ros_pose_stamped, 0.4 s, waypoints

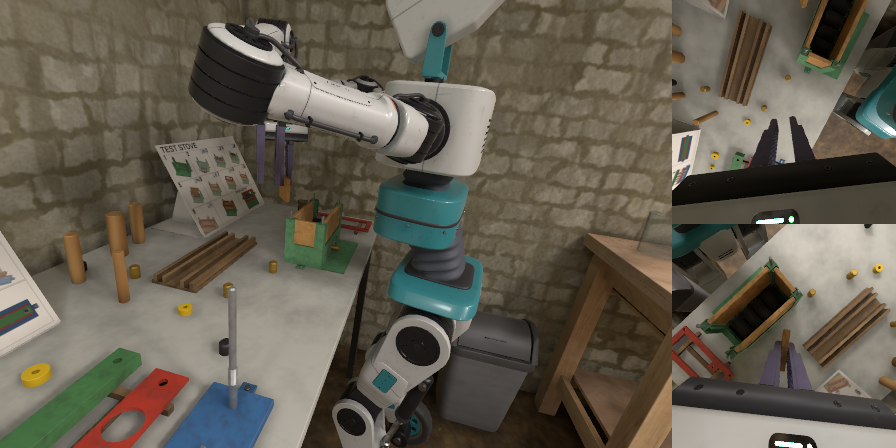R 441 23 200, -16 13 -98, 62 78 1, 11. L 320 265 271, 0 0 -100, -74 -67 0, 22. Base. Camera -88 821 430, 38 -86 -34, -90 -43 10
right_pose: {position: {x: 0.4411, y: 0.0228, z: 0.2002}, orientation: {x: -0.327, y: -0.939, z: -0.037, w: 0.097}}
right_gripper: {position: 0.0108}
left_pose: {position: {x: 0.3204, y: 0.2654, z: 0.2712}, orientation: {x: 0.914, y: -0.405, z: 0.002, w: 0.001}}
left_gripper: {position: 0.0218}
base: {forward: 0.0000, left: 0.0000, turn_left: 0.000}

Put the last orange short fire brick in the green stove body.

right_pose: {position: {x: 0.4003, y: -0.0391, z: 0.2116}, orientation: {x: -0.115, y: -0.988, z: -0.010, w: 0.105}}
right_gripper: {position: 0.0003}
left_pose: {position: {x: 0.3203, y: 0.2653, z: 0.2709}, orientation: {x: 0.915, y: -0.405, z: 0.002, w: 0.001}}
base: {forward: 0.0000, left: 0.0001, turn_left: 0.000}
